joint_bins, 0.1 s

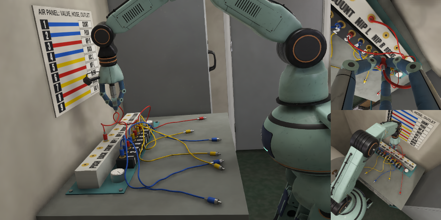R joints -4 42 73 -12 59 79, 625 -2 1028, 6 -17 -98, 35 -92 18, 7, tips 0 -19 146, 8 4 145, -7 4 146. Torso joints 322. Base. Camera 253 1000 1271, 18 -95 -26, -98 -16 -11

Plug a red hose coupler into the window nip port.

128 137 121 128 126 129 0 128 128 128 128 128 128 128 128 128 128 128 128 128
